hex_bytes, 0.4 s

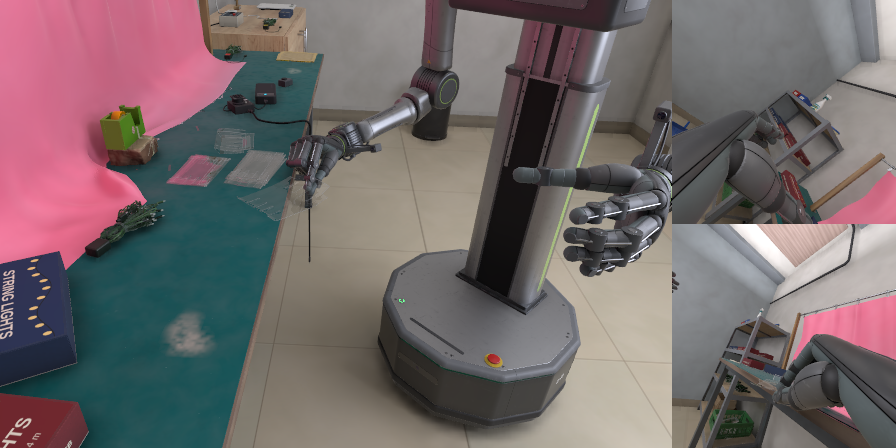R -40 473 922, -22 51 -83, -42 -82 -39, 0, tips 18 48 150, 19 65 150, 8 52 89, -12 48 79, -25 47 71. L 242 243 465, -100 -3 -5, -5 11 99, 114, tips 18 13 147, 25 -124 148, 5 -124 149, -15 -125 145, -33 -123 122. Camera 1232, 2 52 85, 100 -3 0

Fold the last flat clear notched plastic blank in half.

82F89B7A781086F8B9FFF80C8327E280E7C77EC8018017B98017F77C080580D7D3800800800800800800000800800800800800800800800800800800800800800800
